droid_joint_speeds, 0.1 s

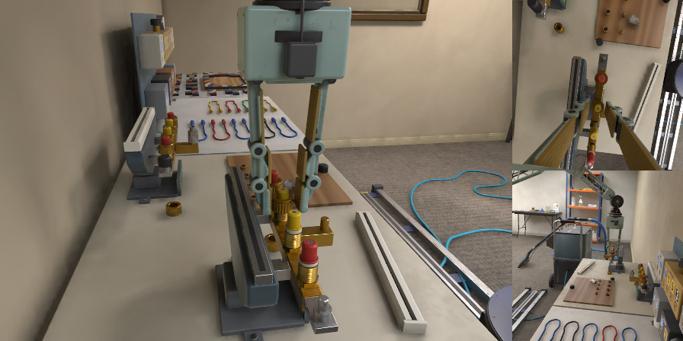R joints -12 60 65 0 55 102, 1005 212 149, 0 0 -100, -100 1 0, 39. Torso joints 191. Base. Camera 1117 659 379, -15 -91 -39, -99 16 1

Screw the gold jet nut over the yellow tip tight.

[0.01, -0.02, 0.03, 0.00, -0.02, -1.59, 0.78, 0.000, 0.000, 0.000, 0.00]
